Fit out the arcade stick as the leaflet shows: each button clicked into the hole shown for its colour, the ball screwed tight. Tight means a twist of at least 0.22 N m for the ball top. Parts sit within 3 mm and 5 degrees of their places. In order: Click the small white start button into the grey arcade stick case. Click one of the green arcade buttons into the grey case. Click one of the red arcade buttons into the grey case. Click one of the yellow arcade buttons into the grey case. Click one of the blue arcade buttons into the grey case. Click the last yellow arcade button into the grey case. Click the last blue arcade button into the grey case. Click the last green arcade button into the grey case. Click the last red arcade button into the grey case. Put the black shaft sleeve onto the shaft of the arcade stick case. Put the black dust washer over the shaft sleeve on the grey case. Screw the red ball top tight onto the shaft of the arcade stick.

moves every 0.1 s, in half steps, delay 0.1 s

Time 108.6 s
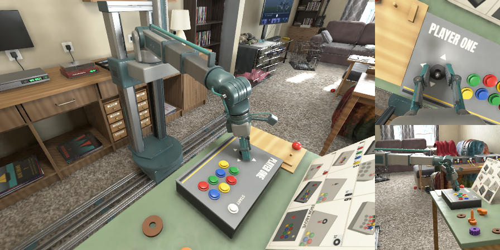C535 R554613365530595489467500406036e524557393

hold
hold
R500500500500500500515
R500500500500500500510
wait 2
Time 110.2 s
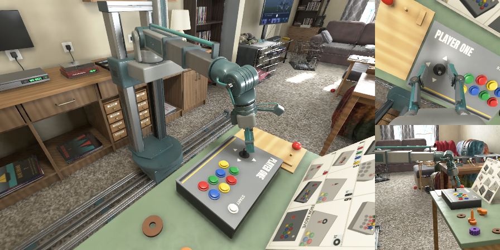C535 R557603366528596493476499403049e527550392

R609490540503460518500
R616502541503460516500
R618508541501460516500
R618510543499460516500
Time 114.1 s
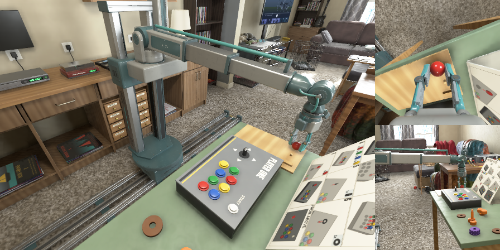C535 R614623387500600500544500410033e595564403

R454436484500470500500
R424440476500460500500
R404446467500456500500
R394450465500456500500
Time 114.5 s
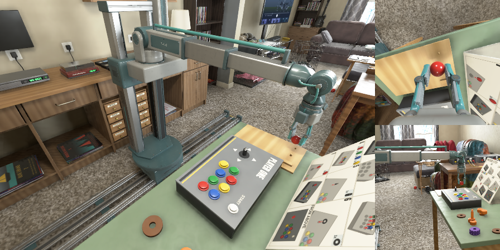C535 R607613384500600500556500417033e589555401

R389454462500456500500
R389456462500456500500
R389456462500456502500
R389456460500456502500
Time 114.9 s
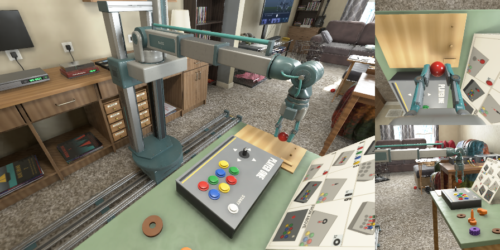C535 R588604378501600500576499435033e571548396

R389456460500456500500
R389458462500456500500
R389464464500458500500
R402482466498464502500
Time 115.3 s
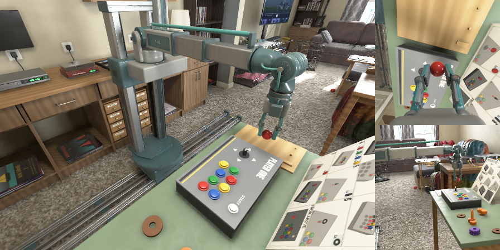C535 R569597371501600500590500457033e553541391

R419500470500472502500
R448520481500484500500
R474530491500492500500
R491526498
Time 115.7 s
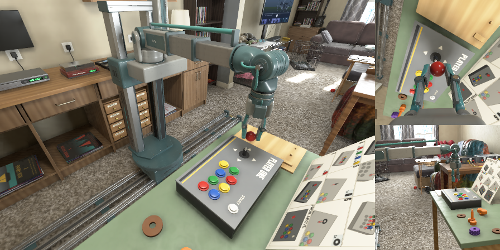C535 R554596366500600500597500474033e540540387

R498516498
R500508500
R500504500
hold
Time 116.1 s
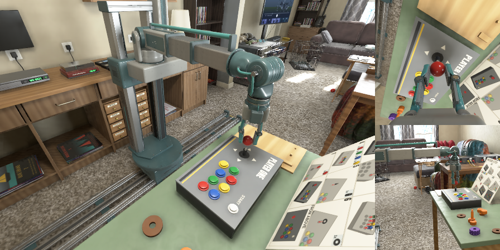C535 R553599365500600500597500476033e539543387

hold
hold
R500510498
R500518498
R500524498
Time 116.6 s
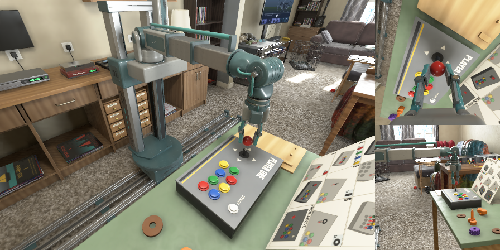C535 R553600365500600500597500476033e539543387

R500520498
R500514500
R500510500
R500506500
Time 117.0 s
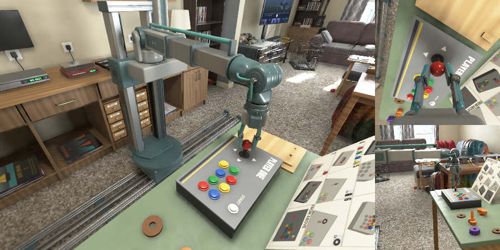C535 R553603365500600500597500476033e539547386

hold
hold
R500504500500546500500
R500504500500590500500
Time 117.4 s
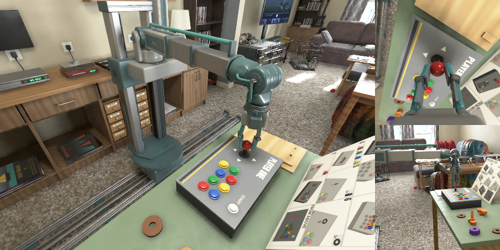C535 R553604365500600500597500475033e539547386

R500504500500624500500
R500504500500632500500
R500504500500634500500
R500504500500636500500
